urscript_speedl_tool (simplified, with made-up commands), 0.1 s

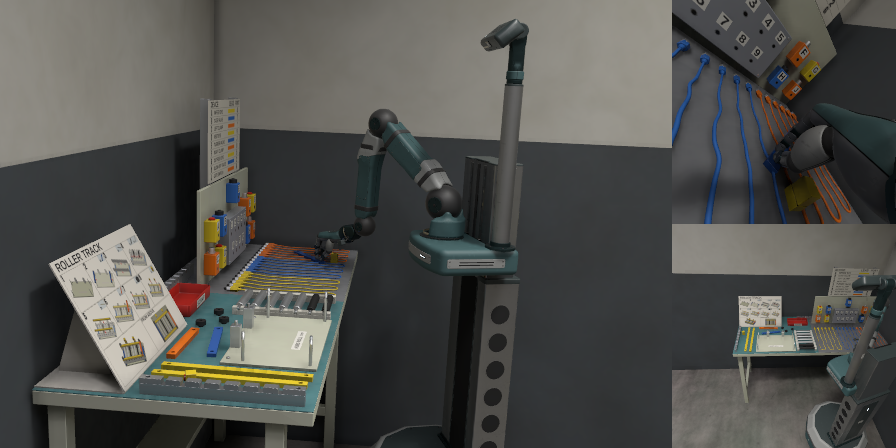R -35 605 2465, -30 92 25, -71 -40 59, 0, tips 14 43 123, 16 56 126, 6 44 75. Base. Camera 628, 1 19 98, 100 -4 0

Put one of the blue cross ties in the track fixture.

speedl(in_tool([0.070, -0.023, -0.012, 0.02, 0.07, -0.13]), a=5)
rq_move(244)
set_thumb([0.006, -0.017, 0.002])
set_index([0.000, 0.000, 0.000])
set_middle([0.000, 0.000, 0.000])
set_base([0.000, 0.000, 0.00])
